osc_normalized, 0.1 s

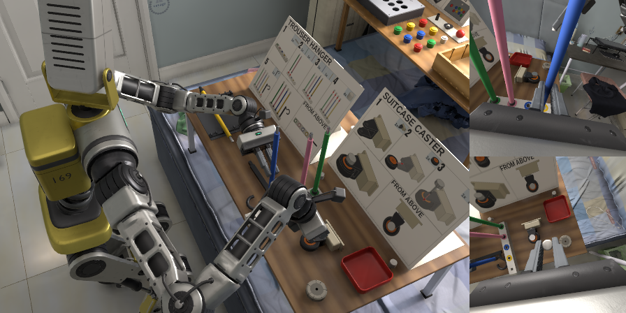R 444 -433 525, 47 -3 -88, -7 -100 0, 19. L 448 -188 460, -2 -94 -33, -100 2 0, 13. Base. Camera 30 -881 1455, 26 60 -76, 91 -40 0

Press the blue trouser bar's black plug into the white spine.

[0.000, 0.000, 0.000, 0.000, 0.000, 0.000, 1.00, 0.000, 0.000, 0.000, 0.000, 0.000, 0.000, 1.00, 0.000, 0.000, 0.000]
